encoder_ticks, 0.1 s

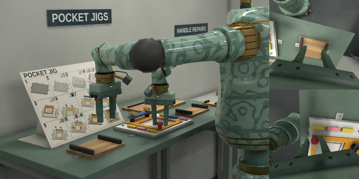R joints 79 10 -95 102 105 -104 -141, 363 22 51, -1 0 -100, 100 -4 -1, 34. L joints 91 50 -92 99 118 -103 61, 487 264 126, 0 0 -100, 35 94 0, 50. Torso joints 361. Base. Camera -39 1518 479, 31 -93 -19, -95 -32 -2
2943,2160,971,3210,3241,862,439,34,3082,2619,1005,3178,3392,880,2738,50,361,0,0,2048

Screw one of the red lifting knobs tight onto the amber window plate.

2945,2160,971,3210,3243,862,444,0,3083,2620,1005,3179,3392,880,2739,50,361,0,0,2048
